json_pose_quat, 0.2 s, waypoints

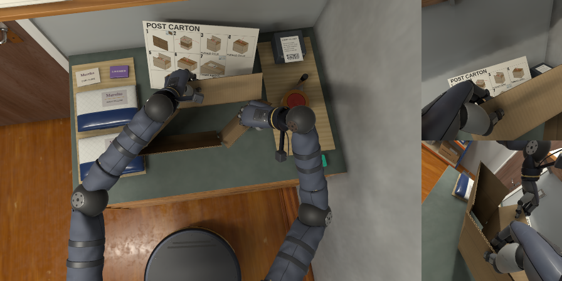R 618 -243 1106, 16 -1 -99, 31 95 4, 0, tips 19 44 123, 20 60 128, 4 54 125, -12 53 120, -27 49 109. L 739 -74 1121, 9 -38 -92, -100 -1 -9, 0, tips 30 -42 121, 23 -57 124, 4 -51 122, -12 -51 121, -27 -55 109. Base. Camera 352 -105 2034, 23 -1 -97, -4 -100 0
{"right": {"position": [0.618, -0.243, 1.106], "rotation": [0.082, 0.156, 0.984, 0.010], "gripper": 0.000, "thumb": [0.019, 0.044, 0.123], "index": [0.020, 0.060, 0.128], "middle": [0.004, 0.054, 0.125], "ring": [-0.012, 0.053, 0.120], "little": [-0.027, 0.049, 0.109]}, "left": {"position": [0.739, -0.074, 1.121], "rotation": [0.106, 0.690, -0.696, 0.170], "gripper": 0.000, "thumb": [0.030, -0.042, 0.121], "index": [0.023, -0.057, 0.124], "middle": [0.004, -0.051, 0.122], "ring": [-0.012, -0.051, 0.121], "little": [-0.027, -0.055, 0.109]}, "base": [0.000, 0.000, 0.000]}

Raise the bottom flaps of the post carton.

{"right": {"position": [0.625, -0.240, 1.120], "rotation": [0.095, 0.048, 0.994, 0.000], "thumb": [0.013, 0.065, 0.112], "index": [0.019, 0.033, 0.116], "middle": [0.005, 0.041, 0.119], "ring": [-0.012, 0.052, 0.120]}, "left": {"position": [0.758, -0.043, 1.116], "rotation": [0.095, 0.696, -0.692, 0.170], "thumb": [0.020, -0.065, 0.110], "index": [0.020, -0.043, 0.120], "middle": [0.004, -0.050, 0.122], "ring": [-0.012, -0.050, 0.120], "little": [-0.028, -0.055, 0.109]}}
